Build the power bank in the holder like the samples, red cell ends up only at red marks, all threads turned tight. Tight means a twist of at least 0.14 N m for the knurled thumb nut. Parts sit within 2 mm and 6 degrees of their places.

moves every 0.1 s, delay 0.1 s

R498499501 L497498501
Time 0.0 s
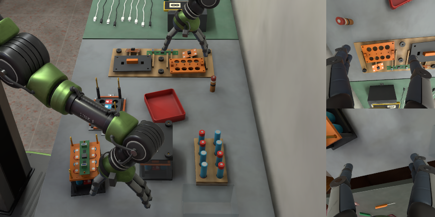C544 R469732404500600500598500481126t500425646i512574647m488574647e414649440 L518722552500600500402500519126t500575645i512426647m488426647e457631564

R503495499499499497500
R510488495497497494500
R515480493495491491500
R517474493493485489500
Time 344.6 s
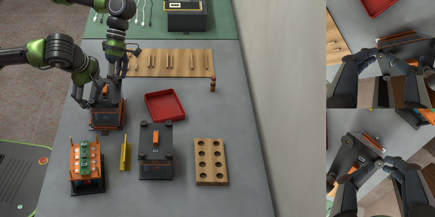C544 R441724487499600499436499423019t500478644i512517646m488511645e343677488 L461724517500600502476502403020t500521644i512486646m488482647e390660573

R499498501501427500500 L500498500499423499500t500491501
R499498501501434500500i500495500 L499498499498430498500t500496500m500505500
R499498501501445501500t500502499i500498499m500498499 L500499499498442498500t500497498i500503499m500504498
R499499502501461501500t500511497i500493497m500493497 L500499499498460498500t500489495i500509497m500510496
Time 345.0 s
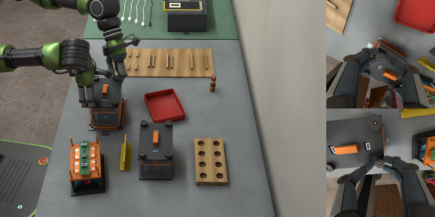C544 R440724487501600499507499400021t500475646i512514647m488511647e355673486 L461724517499600502554502416013t500517646i512488647m488485647e378668576

Rt500519493i500487494m500487494 L500499499499477499500t500482491i500514493m500515493
R499499502t500521492i500483493m500485493 L500498499499489499500t500482491i500515493m500517493
Lt500483492i500515493m500517493
Rt500515494i500481492m500490496 Lt500482492i500516493m500518492
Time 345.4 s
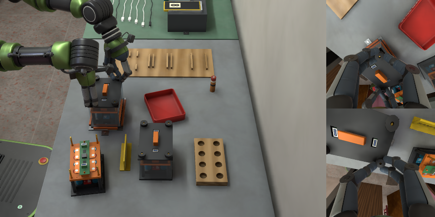C544 R440724488500600500532500405008t500484643i512514646m488504644e360670485 L461724517500600500574500433009t500514644i512489646m488486646e375670576

Ri500480492
hold
R500498501500513499500t500515494 L498498500500514500500
R500498501500533499500 L498498500500536500500
R501498501500553499500 L498498500500556501500
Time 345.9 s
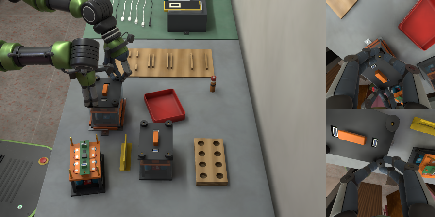C544 R440724488500600500531500405007t500484643i512514646m488503644e360670485 L461724517500600500573500432009t500514644i512489646m488487646e375670576

R501499501501565500500t500514494i500482492m500493497 L498498500500569500500
R501498501501570499500t500516494i500481492 L498498500499574500500
R501498500501573499500t500517493m500492497 L498498500498576500500
R501498500500574499500 L498498500498577501500
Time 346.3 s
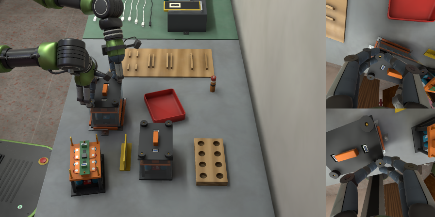C544 R440724488499600499480499402007t500484643i512513646m488503644e350675486 L461724517500600502527502404009t500515644i512490646m488488646e382666576

R501499499500574498500 L498498501498578501500
R502499498500567498500t500509496i500491496m500497498 L498498501499572502500t500490496i500508497m500508497
R501498497500557497500t500501500i500501500m500501500 L498497501499560502500t500499500i500500501m500500501
R501498497500529497500t500499500i500502500m500502500 L498497501500531502500t500501500i500498500m500498500
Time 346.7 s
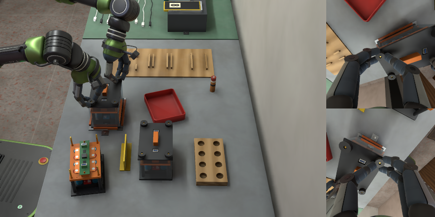C544 R441724488498600500412498453007t500483644i512512646m488502644e340678490 L460724517501600501439501421009t500516644i512490646m488488646e394656570

R500499497500492498500t500498500i500503500m500503500 L498498501500491501500t500502500i500497500m500497500
R499499498500460499500t500497500i500503500m500504500 L499499501500457500500t500503499i500496499m500496499
R499499498499440499500t500497500i500503500 L499499501500436500500i500496500m500496500
R499498499500431499500t500497500m500504500 L499498500499427500500t500502500m500497500
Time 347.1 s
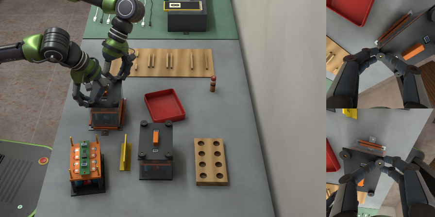C544 R441724488499600500408499461013t500480644i512515646m488505644e339679490 L461724517501600501432501427016t500519645i512487646m488485646e396653569

R500498499500428499500m500504500 L499498500499424500500t500501500i500498500
R500498500501427499500t500506501i500495500m500505502 L498499499499424500500t500494501i500503500m500504500
R500498501501426500500t500509502i500495500m500505503 L499499499499424499500t500491501i500504501m500504501
R499498502502433500500i500495500m500505502 L499498499498430499500i500503501
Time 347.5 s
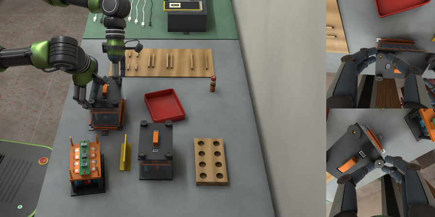C544 R440724487500600498459498409018t500478644i512517647m488509644e348676487 L461724517500600502506502400019t500520645i512485646m488483646e384665575

R498498501502444501500t500501499i500498499m500499500 L499498500498441498500t500501500i500499500m500501500
R498499501501471501500t500508495i500491496m500492497 L499499500498469498500t500494496i500505497m500508496
R499499501501507500500t500513493i500485494m500487495 L499499500499508499500t500486493i500511495m500514494
R500499501500539500500t500506497i500490496m500494498 L498499499500541500500t500487494i500509496m500512495
